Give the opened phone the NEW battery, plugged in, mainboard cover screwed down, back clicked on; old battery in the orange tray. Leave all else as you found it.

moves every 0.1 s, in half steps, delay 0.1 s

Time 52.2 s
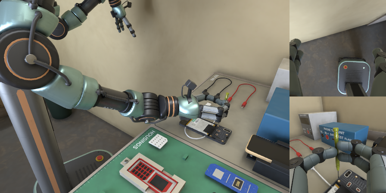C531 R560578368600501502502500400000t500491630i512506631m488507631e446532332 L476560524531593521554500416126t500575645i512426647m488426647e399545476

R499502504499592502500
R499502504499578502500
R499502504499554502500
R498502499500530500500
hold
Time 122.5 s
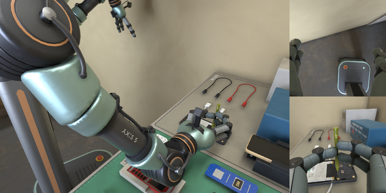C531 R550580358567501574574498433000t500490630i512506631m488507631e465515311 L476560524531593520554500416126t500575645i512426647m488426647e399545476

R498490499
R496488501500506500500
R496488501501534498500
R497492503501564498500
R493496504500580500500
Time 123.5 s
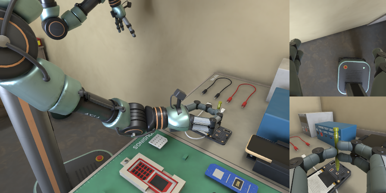C531 R551578356600501505505499400000t500490630i512506631m488507631e443524322 L476560524531593521554500416126t500575645i512426647m488426647e399545476

R499502502499596502500
R499502504499590502500
R499504504499568502500
R499502502499544502500
R499500498499520502500
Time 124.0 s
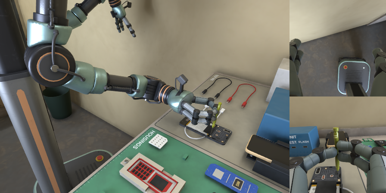C531 R550579356574502433433499426000t500490630i512506631m488507631e447542357 L476560524531593520554500416126t500575645i512426647m488426647e399545476

hold
hold
hold
R500502500498500499500
R500504500
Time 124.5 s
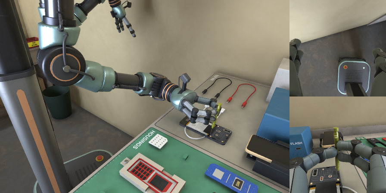C531 R550579356568502427427498432000t500490630i512506631m488507631e450543360 L476560524531593520554500416126t500575645i512426647m488426647e399545476

R498504499
R499504498
R499504498
R498504499
hold
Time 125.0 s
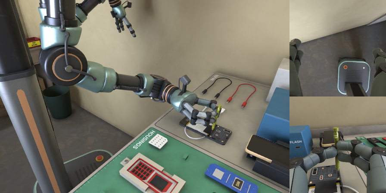C531 R550580356568501427427498432000t500490630i512506631m488507631e451543361 L476560524531593520554500416126t500575645i512426647m488426647e399545476

hold
hold
R496502499500482500500
R495502496500464500500
R495502496500454500500
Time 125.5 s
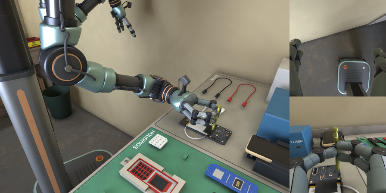C531 R550580356571501429430498429000t500490630i512506631m488507631e449543359 L476560524531593520554500416126t500575645i512426647m488426647e399545476

R495502496502452501500
R497502497502454501500
R497504497500454500500
R497504497500454500500
R497504497499454502500
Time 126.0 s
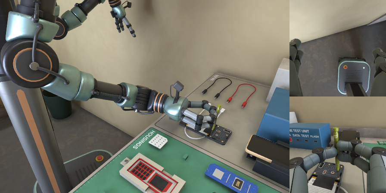C531 R550580356593501463463498407000t500490630i512506631m488507631e441535343 L476560524531593520554500416126t500575645i512426647m488426647e399545476

R497504495499454502500
R499504496499452502500
R499504496502454501500
R497504497502454501500
R497504497499454502500
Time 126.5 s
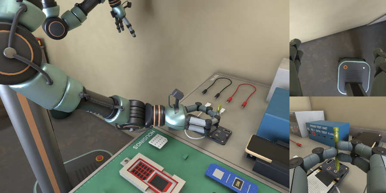C531 R551580356600500502502498400000t500490630i512506631m488507631e443526325 L476560524531593520554500416126t500575645i512426647m488426647e399545476

R499502498499454502500
R499504496499454502500
R499504496499452502500
R499504498499454502500
R499504498500454500500
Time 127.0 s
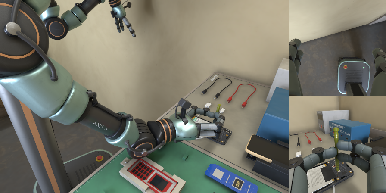C531 R551580357591501542542498409000t500490630i512506631m488507631e453517313 L476560524531593520554500416126t500575645i512426647m488426647e399545476

R499502498500454500500
R499502498498454501500
R501502498498454501500
R501502498500454500500
R501502498500454500500
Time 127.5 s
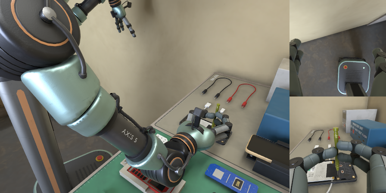C531 R550580357567501574574498433000t500490630i512506631m488507631e465515311 L476560524531593520554500416126t500575645i512426647m488426647e399545476

R501502498498456501500
R500498500498470501500
R498494499
R498490499
R498486499500506500500
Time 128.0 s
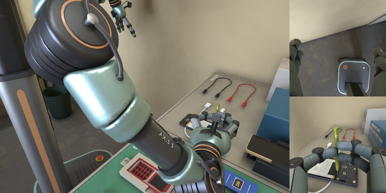C531 R550580358543501590590498457000t500490630i512506631m488507631e476518314 L476560524531593520554500416126t500575645i512426647m488426647e399545476

R498488501501534498500i500483486m500481482
R495492503501564498500
R491496502500582500500
R489498501500586500500
R491500502500586500500
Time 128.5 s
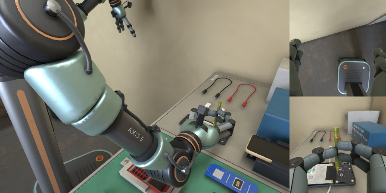C531 R551578357572500569569497428000t500490630i512506631m488507631e464513309 L476560524531593521554500416126t500575645i512426647m488426647e399545476

R495498503500584500500
R497498503500586500500
R499498504500586500500
R499500504499590502500
R499502504499592502500
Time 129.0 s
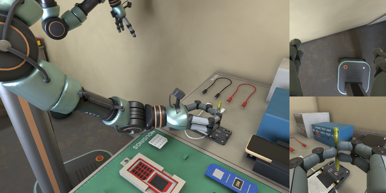C531 R551578356600500500500498400000t500490630i512506631m488507631e442525325 L476560524531593521554500416126t500575645i512426647m488426647e399545476

R497504503499576502500
R498504501499550502500
R498502499499528502500
hold
hold
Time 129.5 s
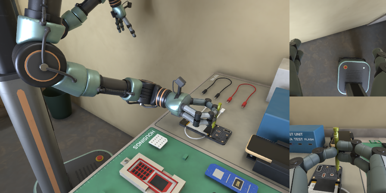C531 R550579356584501446446498416000t500490630i512506631m488507631e443539350 L476560524531593520554500416126t500575645i512426647m488426647e399545476

hold
R498500499
R500504500501500498500
hold
R499504498
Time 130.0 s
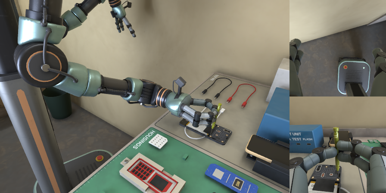C531 R550579356583501445445498416000t500490630i512506631m488507631e443539351 L476560524531593520554500416126t500575645i512426647m488426647e399545476

R498504499
R498504499
hold
R498502499
hold
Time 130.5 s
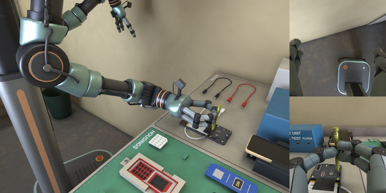C531 R550580356583501445445498417000t500490630i512506631m488507631e443539351 L476560524531593520554500416126t500575645i512426647m488426647e399545476

hold
R498502499500482500500
R496502499500464500500
R497502497500454500500
R497502495500452500500
R497504495499452502500
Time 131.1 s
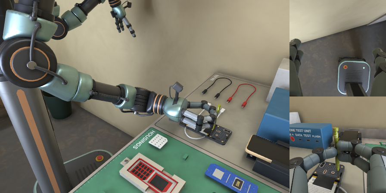C531 R550580356594500467467498406000t500490630i512506631m488507631e441536343 L476560524531593520554500416126t500575645i512426647m488426647e399545476

R499502498499454502500
R499502498499454502500
R499504496502454501500
R499502496502454501500
R499502496499454502500
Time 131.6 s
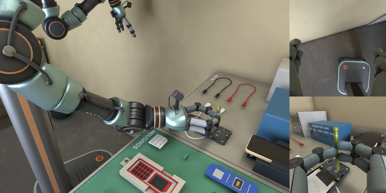C531 R551580356600500506506498400000t500490630i512506631m488507631e443526325 L476560524531593520554500416126t500575645i512426647m488426647e399545476

R499502498499452502500
R499502498500452500500
R499502498500454500500
R499502498499454502500
R499502498498454501500
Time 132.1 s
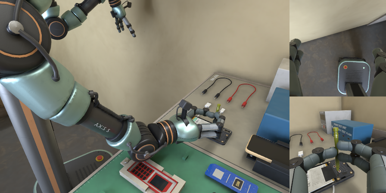C531 R550580357589500546546498411000t500490630i512506631m488507631e453517313 L476560524531593520554500416126t500575645i512426647m488426647e399545476

R501502498498454499500
R501502498500454500500
R501502496499456502500
R501498498499472502500
R500494500
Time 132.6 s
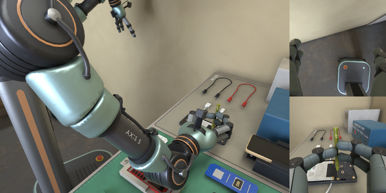C531 R550580357565500576576498435000t500490630i512507631m488507631e465516311 L476560524531593520554500416126t500575645i512426647m488426647e399545476

R498490499
R498486501500504500500
R498488501501532498500
R495492503501564498500
R491496502500582500500
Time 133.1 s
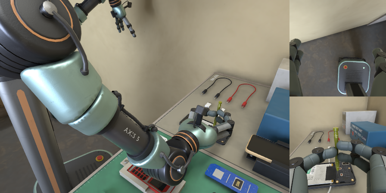C531 R551578357574500567567498426000t500490630i512506631m488507631e465513309 L476560524531593521554500416126t500575645i512426647m488426647e399545476

R493496504499584502500
R495498503500584500500
R497500503498590499500
R499500504498594499500
R499500504499594502500
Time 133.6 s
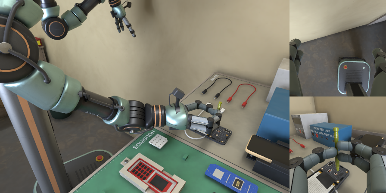C531 R551578356600500496496498400000t500490630i512506631m488507631e443524323 L476560524531593521554500416126t500575645i512426647m488426647e399545476

R501500504499596502500
R499502504499590502500
R499504504499568502500
R499502502499546502500i500482485m500481483
R499500498500522500500
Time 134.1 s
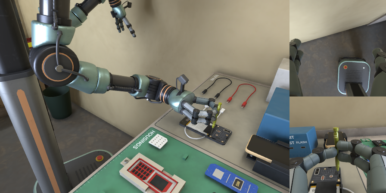C531 R550579356572501431431498428000t500490630i512506631m488507631e447542357 L476560524531593520554500416126t500575645i512426647m488426647e399545476

hold
hold
hold
R500500500
R501504498
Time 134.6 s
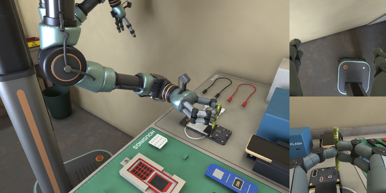C531 R550579356568501426426498432000t500490630i512506631m488507631e450543361 L476560524531593520554500416126t500575645i512426647m488426647e399545476

R499504498
R498504499
R498504499
R498504499
hold
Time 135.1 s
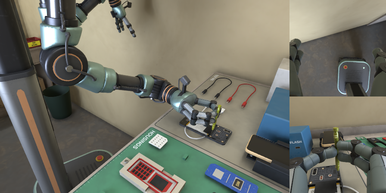C531 R550580356568501427427498432000t500490630i512506631m488507631e451543361 L476560524531593520554500416126t500575645i512426647m488426647e399545476

hold
R496502499500482500500
R496502499500464500500
R495502496502454501500
R495502496502454501500
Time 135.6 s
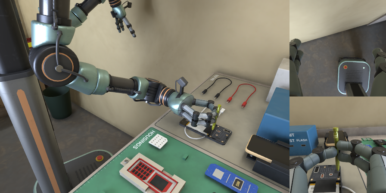C531 R550580356578500438438498422000t500490630i512506631m488507631e447542357 L476560524531593520554500416126t500575645i512426647m488426647e399545476

R497502497500452500500
R497502497500452500500
R497502497499454502500
R499502498499454502500
R499502496500454500500
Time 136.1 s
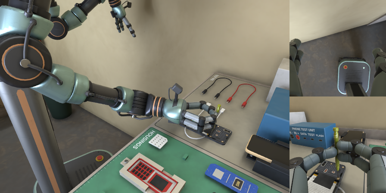C531 R550580356597500474474498403000t500490630i512506631m488507631e440534339 L476560524531593520554500416126t500575645i512426647m488426647e399545476

R497504495500454500500
R497502497499452502500
R499502498499452502500
R499502496499452502500
R499502498500454500500
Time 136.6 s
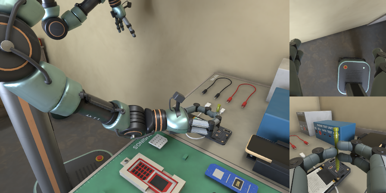C531 R551580357599500515515498401000t500490630i512506631m488507631e444523322 L476560524531593520554500416126t500575645i512426647m488426647e399545476

R499502498500454500500
R499502498499454502500
R499502496499454502500
R499502496499454502500
R501502498500454500500
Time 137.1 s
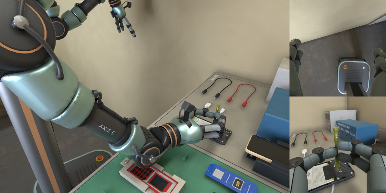C531 R550580357585500553553498415000t500490630i512506631m488507631e455516312 L476560524531593520554500416126t500575645i512426647m488426647e399545476

R501502498500454500500
R499502498500454500500
R501502498498454501500
R501502498498454501500
R501502498498456501500
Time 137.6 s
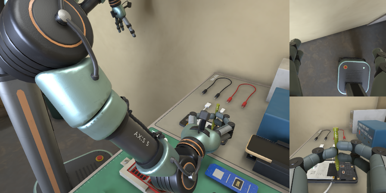C531 R550580357557500582582498443000t500490630i512506631m488507631e468516312 L476560524531593520554500416126t500575645i512426647m488426647e399545476

R500498500499472502500
R500494500499488502500
R498490499
R498486501501504498500
R498488501501534498500
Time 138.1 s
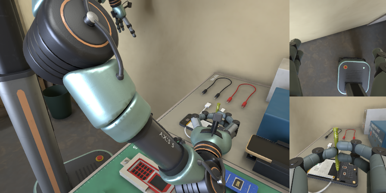C531 R550579357543501590590499457000t500490630i512506631m488507631e476518314 L476560524531593520554500416126t500575645i512426647m488426647e399545476

R495492503501564498500
R489496501500580500500
R491496502500586500500
R493498502500588500500
R495500503499588502500
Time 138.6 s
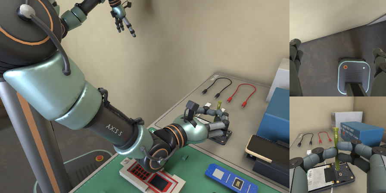C531 R551578357586500550550498414000t500490630i512506631m488507631e459514309 L476560524531593521554500416126t500575645i512426647m488426647e399545476

R497500503499584502500
R499498504500586500500
R499500502498590499500
R498502501498590501500
R497502503499574502500
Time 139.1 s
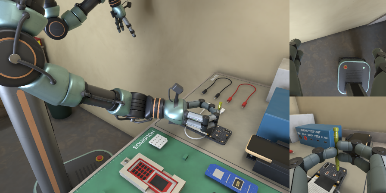C531 R551578356597500475475499403000t500490630i512506631m488507631e440530332 L476560524531593521554500416126t500575645i512426647m488426647e399545476

R499504504499552502500
R500502500499526502500
R499500498500510500500
hold
hold
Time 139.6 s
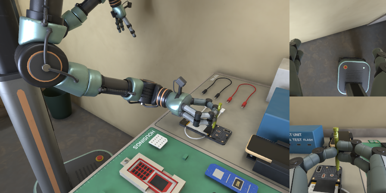C531 R550579356583501445445498417000t500490630i512506631m488507631e443539351 L476560524531593520554500416126t500575645i512426647m488426647e399545476

R498500499
R498502499
R500504500
R500504500
R498504499
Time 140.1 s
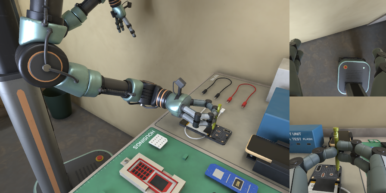C531 R550580356584501445445498416000t500490630i512506631m488507631e443539351 L476560524531593520554500416126t500575645i512426647m488426647e399545476

R498504499
hold
hold
R499502498
hold
R499502498502496501500
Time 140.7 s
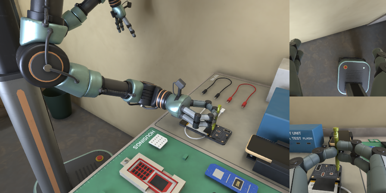C531 R550580356584501445445498416000t500490630i512506631m488507631e444539351 L476560524531593520554500416126t500575645i512426647m488426647e399545476

R496502499502482501500
R496502499500466500500
R497502497500456500500
R497502495500454500500
R497502495500454500500
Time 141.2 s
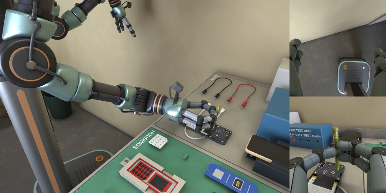C531 R550580356594501466466499406000t500490630i512506631m488507631e440535343 L476560524531593520554500416126t500575645i512426647m488426647e399545476

R499502498499454502500m500481484
R499502498499452502500
R499502498499452502500
R499502496500452500500
R499502496500454500500
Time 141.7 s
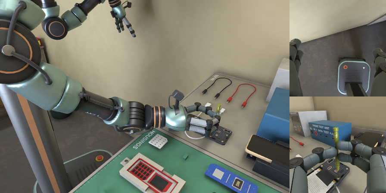C531 R551580357600501507507498400000t500490630i512506631m488507631e443525325 L476560524531593520554500416126t500575645i512426647m488426647e399545476

R499502498499454502500
R499502498499454502500
R499502496500454500500
R499502496500454500500
R501502498499454502500
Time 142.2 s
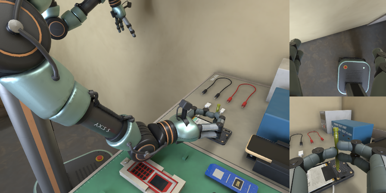C531 R550580357589500546546498411000t500490630i512506631m488507631e453517313 L476560524531593520554500416126t500575645i512426647m488426647e399545476

R501502498499454502500
R501502498500454500500
R501502498500456500500
R501498498498472501500
R500494500
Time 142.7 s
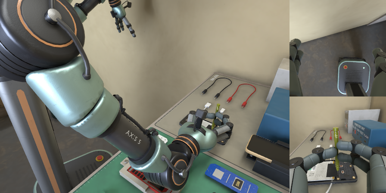C531 R550580357565500576576498435000t500490630i512506631m488507631e465516311 L476560524531593520554500416126t500575645i512426647m488426647e399545476

R498490501500498500500
R498486501500504500500
R498488501501532498500
R498492501501564498500
R493496502500582500500
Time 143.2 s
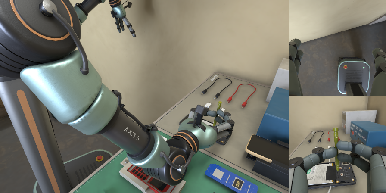C531 R551579357574500567567498426000t500490630i512506631m488507631e465513309 L476560524531593521554500416126t500575645i512426647m488426647e399545476

R491496504500586500500
R493498504500586500500
R497500503500590500500
R499500502499592502500
R499500502499594502500
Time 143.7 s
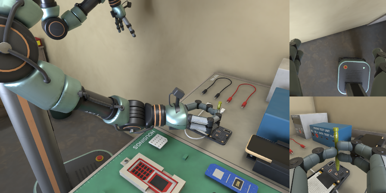C531 R551578356600500496496499400000t500490630i512506631m488507631e443524323 L476560524531593521554500416126t500575645i512426647m488426647e399545476

R501500504499594502500
R499502504499590502500
R499502504499568502500
R499502502499546502500
hold
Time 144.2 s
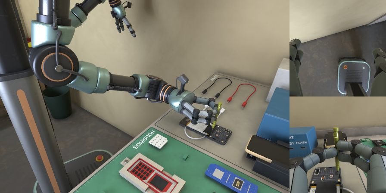C531 R550579356572501430431499428000t500490630i512506631m488507631e447542357 L476560524531593520554500416126t500575645i512426647m488426647e399545476

R497498497500506500500
hold
hold
R500502500
R500504500
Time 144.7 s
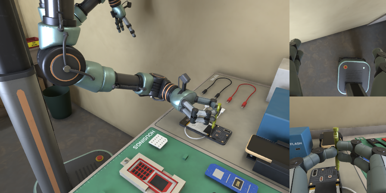C531 R550579355568502426426498432000t500490630i512506631m488507631e450543360 L476560524531593520554500416126t500575645i512426647m488426647e399545476

R501504498
R499504498
R498504499
R498504499
hold
